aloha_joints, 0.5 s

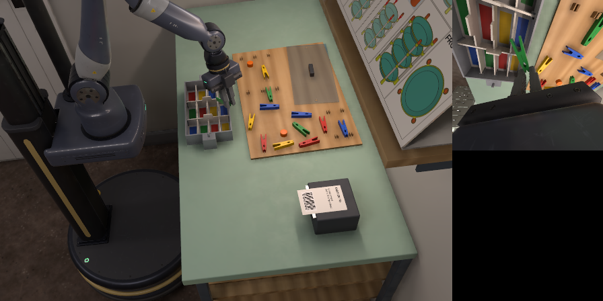R joints -3 27 104 -18 43 73, 464 -26 929, 14 -20 -97, 85 53 2, 10. Torso joints 494. Base. Camera 458 -1029 1922, -1 63 -77, 99 -8 -8
[-0.047, 0.464, 1.818, -0.308, 0.745, 1.280, 0.09, 0.494, 0.000, 0.000, 0.000]

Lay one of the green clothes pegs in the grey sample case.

[-0.234, 0.323, 2.037, -0.505, 0.871, 2.001, 0.08, 0.494, 0.000, 0.000, 0.000]
